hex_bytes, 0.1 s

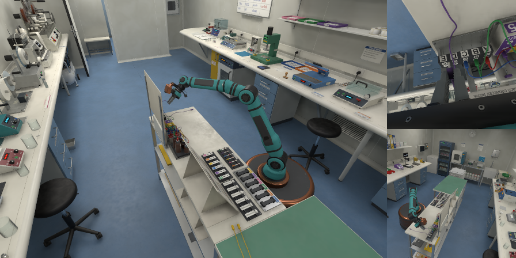R -216 850 1566, -63 71 -30, 42 0 -91, 10. Camera 981, 0 59 81, 100 1 0

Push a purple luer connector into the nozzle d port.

7AF8128D980C6DB806FF3
